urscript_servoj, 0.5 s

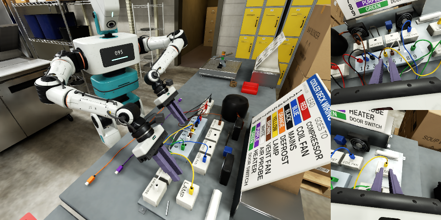R joints 88 30 -99 61 79 -42 15, 757 -203 121, 63 18 -75, 35 -93 7, 18. L joints 103 8 -116 93 62 -76 105, 578 46 117, 61 19 -77, 22 -97 -7, 18. Torso joints 389. Base. Camera 971 -449 599, -60 58 -55, 71 71 -3
servoj([1.5402, 0.5288, -1.7195, 1.0566, 1.3793, -0.7284, 0.2686]) # right
rq_move(220) # right
servoj([1.8010, 0.1343, -2.0225, 1.6296, 1.0823, -1.3267, 1.8299]) # left
rq_move(220) # left
set_torso([0.389])
set_base([0.000, 0.000, 0.0000])

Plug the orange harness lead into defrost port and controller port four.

servoj([1.7506, 0.6156, -1.7389, 1.2544, 1.4873, -1.1080, 0.0015]) # right
rq_move(210) # right
servoj([1.9113, 0.1689, -1.9240, 1.6940, 1.4198, -1.4182, 1.4209]) # left
rq_move(210) # left
set_torso([0.388])
